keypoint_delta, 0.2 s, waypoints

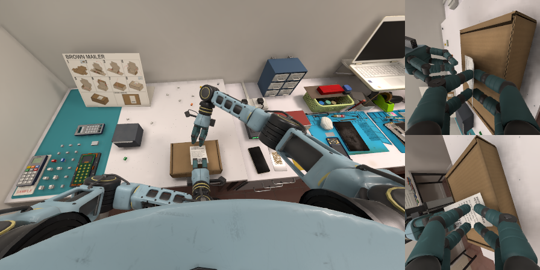R -22 564 285, -24 72 -65, 25 70 67, 4, tips 18 -10 131, 19 10 131, -19 10 131, -19 -10 131. L -11 570 188, -5 56 83, 4 83 -56, 0, tips 19 7 129, 19 -5 128, -19 -6 128, -19 6 128. Base. Camera 1486, 0 87 50, 100 0 0

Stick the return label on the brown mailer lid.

R500500500t500500499i500501500m500500500r500501500 L495510503509500501510500501t500495498i500507497m500509496r500492497 B500500500
